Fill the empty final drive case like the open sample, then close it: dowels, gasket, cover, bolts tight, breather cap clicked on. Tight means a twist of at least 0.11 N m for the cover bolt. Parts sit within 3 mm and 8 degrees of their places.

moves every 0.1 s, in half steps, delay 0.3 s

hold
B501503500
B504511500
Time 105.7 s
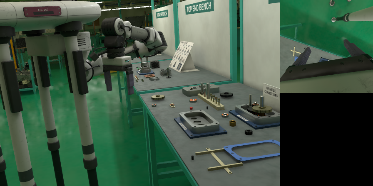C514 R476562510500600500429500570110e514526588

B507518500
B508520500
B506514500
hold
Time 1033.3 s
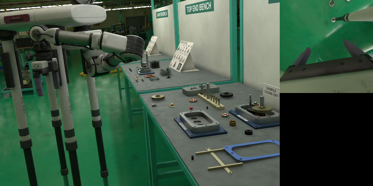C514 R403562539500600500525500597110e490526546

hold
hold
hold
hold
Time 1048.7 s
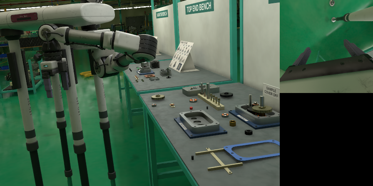C514 R414562526500600500525500597110e501526531

B478510500
B481509500
hold
hold
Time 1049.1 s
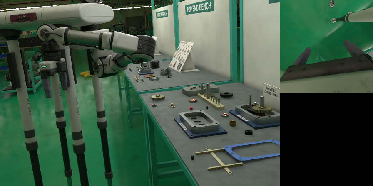C514 R410562530500600500525500597110e497526535

hold
hold
hold
hold
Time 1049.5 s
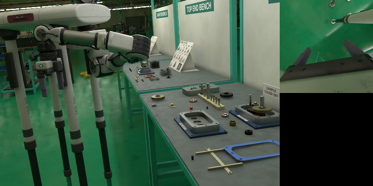C514 R408562531500600500525500597110e495526537

hold
hold
hold
B500504500
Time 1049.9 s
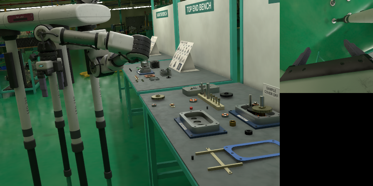C514 R408562531500600500525500597110e495526537

B501512500
B502519500
B502521500
B501515500
hold
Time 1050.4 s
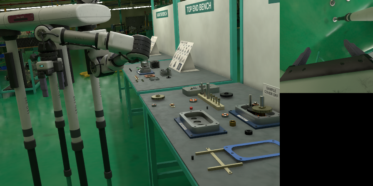C514 R409562534500600500525500597110e497526541

hold
hold
hold
hold
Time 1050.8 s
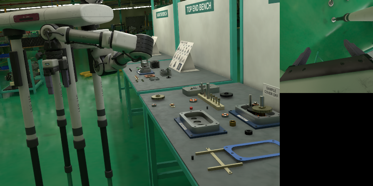C514 R411562539500600500525500597110e498526544

hold
hold
B494502500
B484506500
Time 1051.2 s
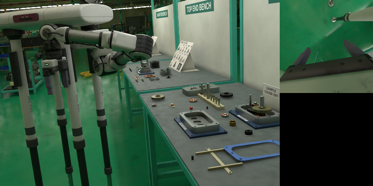C514 R411562539500600500525500597110e498526544

B477509500
B481508500
hold
hold
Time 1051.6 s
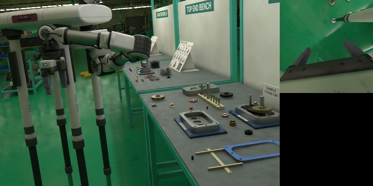C514 R406562542500600500525500597110e493526548

hold
hold
hold
hold
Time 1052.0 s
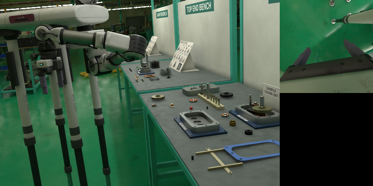C514 R404562544500600500525500597110e491526549

hold
hold
hold
B503495500
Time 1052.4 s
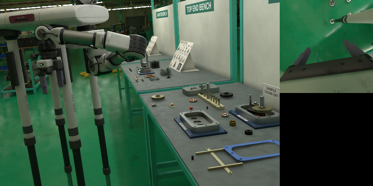C514 R404562544500600500525500597110e491526549

B508487500
B513479500
B515477500
B512481500
B506491500
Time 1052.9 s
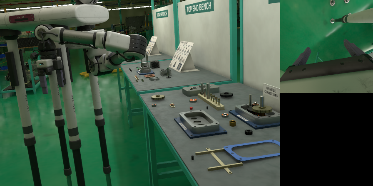C514 R405562542500600500525500597110e492526546

hold
hold
hold
hold
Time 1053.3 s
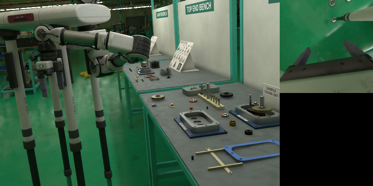C514 R408562532500600500525500597110e495526538

hold
hold
hold
B507497500
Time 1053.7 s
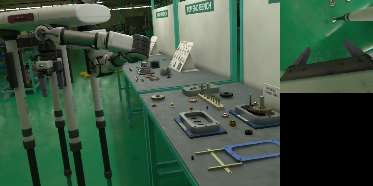C514 R407562533500600500525500597110e495526538

B517492500
B523489500
B519490500
hold
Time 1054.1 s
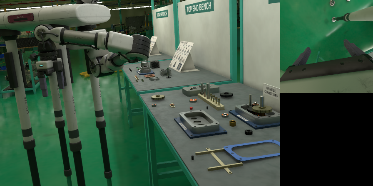C514 R409562532501600500525500597110e497526536

hold
hold
hold
hold
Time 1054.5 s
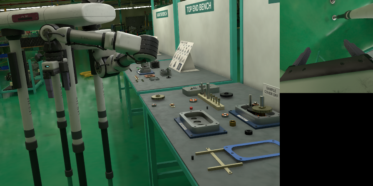C514 R415562526500600500525500597110e502526532

hold
hold
B498501500
B490504500
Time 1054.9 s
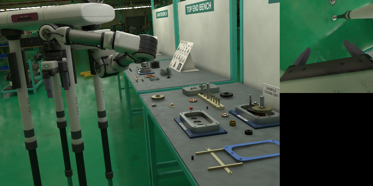C514 R414562527500600500525500597110e501526532

B481507500
B479508500
hold
hold
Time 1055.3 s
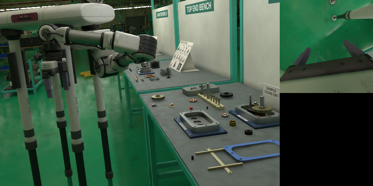C514 R412562528500600500525500597110e498526535

hold
hold
hold
hold
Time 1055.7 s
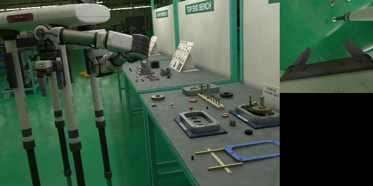C514 R408562531500600500525500597110e495526537

hold
hold
hold
B497501500
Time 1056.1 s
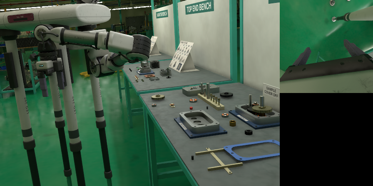C514 R408562531500600500525500597110e495526537

B488504500
B479508500
B478508500
hold
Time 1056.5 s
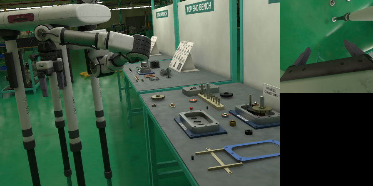C514 R408562531500600500525500597110e495526537

hold
hold
hold
hold
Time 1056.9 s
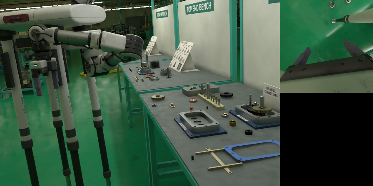C514 R400562537501600500525500597110e488526541

hold
hold
hold
hold
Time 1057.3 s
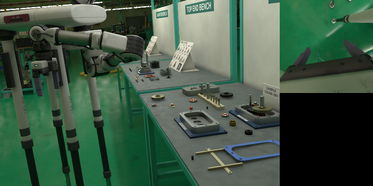C514 R401562536500600500525500597110e489526541

B500503500
B501510500
B502517500
B502520500
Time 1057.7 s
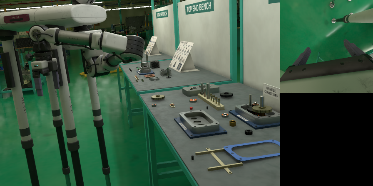C514 R402562536500600500525500597110e489526541

B502515500
hold
hold
hold
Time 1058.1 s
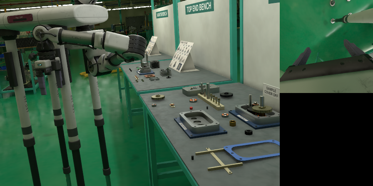C514 R404562543500600500525500597110e492526548

hold
hold
hold
hold
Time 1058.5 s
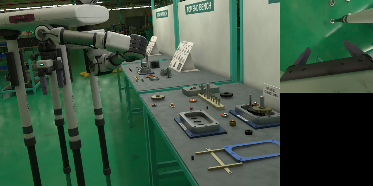C514 R404562542500600500525500597110e492526548

B506498500
B516494500
B522492500
B518493500
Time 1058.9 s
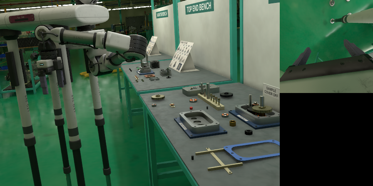C514 R404562543500600500525500597110e492526548

hold
hold
hold
hold
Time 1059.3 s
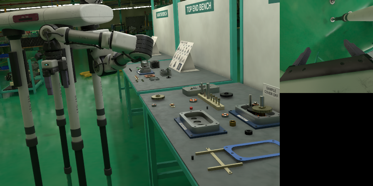C514 R411562538500600500525500597110e498526544

hold
hold
hold
B497501500
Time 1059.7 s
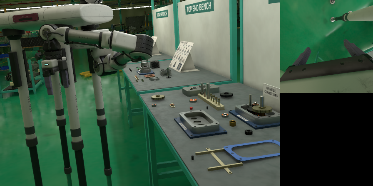C514 R411562538500600500525500597110e498526543

B490506500
B482510500
B481510500
B489505500
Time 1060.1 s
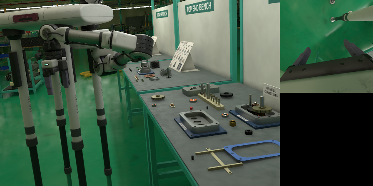C514 R410562538500600500525500597110e497526545

hold
hold
hold
hold
